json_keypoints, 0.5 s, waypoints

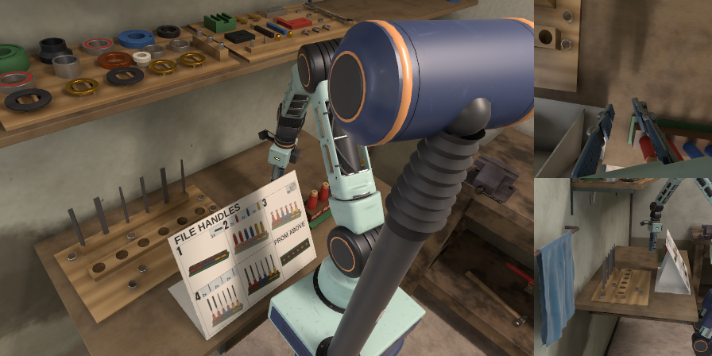R 470 -155 118, 4 2 -100, 50 -87 1, 41. Base. Camera -199 480 942, 57 -50 -65, -60 -80 9
{"arm": {"points": [464.7, -156.7, 237.4, 454.5, -128.5, 117.3, 484.7, -181.0, 117.7]}, "base": [0.0, 0.0, 0.000]}

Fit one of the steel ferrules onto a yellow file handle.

{"arm": {"points": [519.2, -54.4, 250.3, 495.0, -40.0, 130.1, 545.6, -67.5, 130.4]}, "base": [0.0, -0.1, 0.000]}
